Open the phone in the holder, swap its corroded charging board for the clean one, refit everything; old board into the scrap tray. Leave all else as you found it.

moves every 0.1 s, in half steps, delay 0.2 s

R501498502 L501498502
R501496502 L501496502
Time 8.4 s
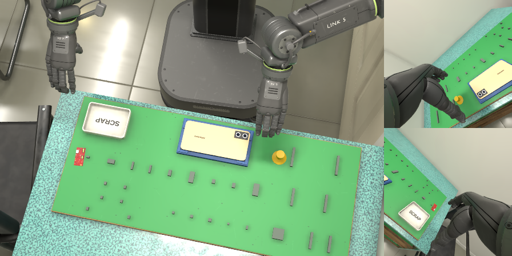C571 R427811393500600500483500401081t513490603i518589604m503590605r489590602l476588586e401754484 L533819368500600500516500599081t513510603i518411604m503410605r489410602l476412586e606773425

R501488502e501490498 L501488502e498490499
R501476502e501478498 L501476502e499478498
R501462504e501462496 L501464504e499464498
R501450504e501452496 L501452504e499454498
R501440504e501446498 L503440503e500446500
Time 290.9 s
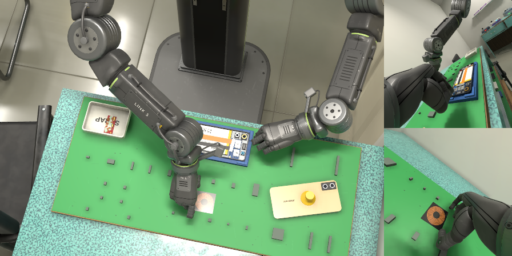C571 R494860328516599498480501402034t513507593i512571594m505537562r492534556l482533550e442795406 L531850362449586495583550525000t517463567i514460604m505464563r492466555l481467550e597807435

R501510502
hold
R496504501
R496504501500500500500
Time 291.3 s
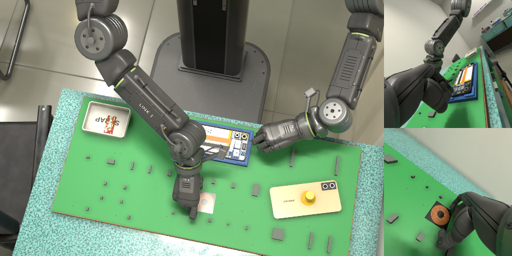C571 R495863328516599498480501402034t513507592i513571593m505537562r492534556l482533550e445795406 L531850362449586495583550525000t517463567i514460604m505464563r492466555l481467550e597807435

hold
hold
Rt500506498i500496498
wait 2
Rt500503500i500495500
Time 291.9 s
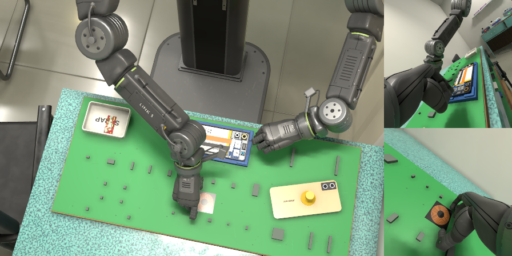C571 R495863328515599498480501402030t513510592i513569592m505537562r492534556l482533550e445795406 L531850362449586495583550525000t517463567i514460604m505464563r492466555l481467550e597807434

Rt500502500i500498500r500500499
Rt500505499i500496499m500500498r500500498l500500498
Rt500507499i500495499m500500497l501500498
Rr500500497
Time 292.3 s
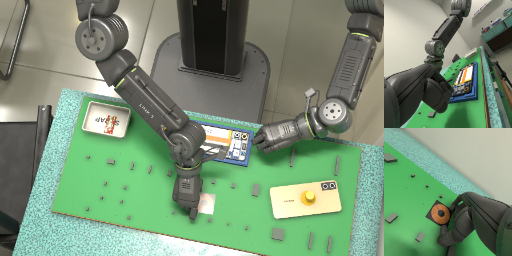C571 R495863328515599497480501402024t513514591i514565591m505537562r492534555l482533550e445795406 L531850362449586495583550525000t517463567i514460604m505464563r492466555l481467550e597807435

Rm500500497l501501498
Rt501503500i500496500m500500497r500500498l501500498
Rt501496501i500503502m500500503r500500502l500500502
Ri499504502l500500501
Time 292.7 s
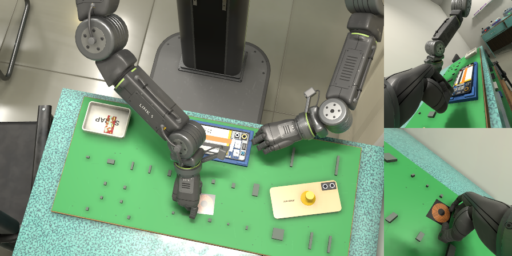C571 R495863328515599498480501402016t513520590i514560590m505537559r492534553l483533548e445795406 L531850362449586495583550525000t517463567i514460604m505464563r492466555l481467550e597807435

Rt500494501i499504501l500500501
Rt500496500r500500502l500500501
Rt500498500i500503500r500500501
Rt499500500
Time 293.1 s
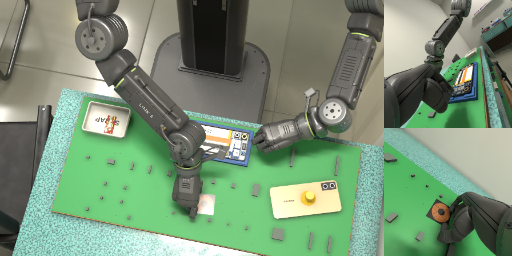C571 R495863328515599498480501402020t514516591i514561591m505537562r492534554l482533549e445795406 L531850362449586495583550525000t517463567i514460604m505464563r492466555l481467550e597807435

Rt499498500i499506500l500500501
R498496501500498500500t499493501i498513501
R498494501500496500500t499492502i498515502
R497492499i499513502
R497492499500494500500i499509501
